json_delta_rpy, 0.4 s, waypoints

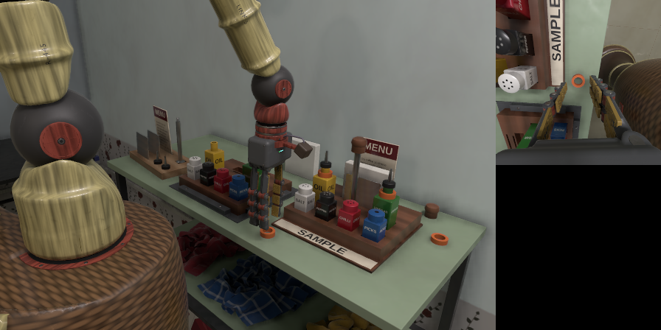R 360 -188 55, -1 0 -100, -99 10 1, 50. Base. Camera -282 -547 460, 78 50 -37, 54 -84 1

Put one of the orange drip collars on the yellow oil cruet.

{"arm": {"position": {"x": -0.1, "y": -0.8, "z": -21.0}, "rotation": {"roll": 0.0, "pitch": 0.0, "yaw": -0.1}}}
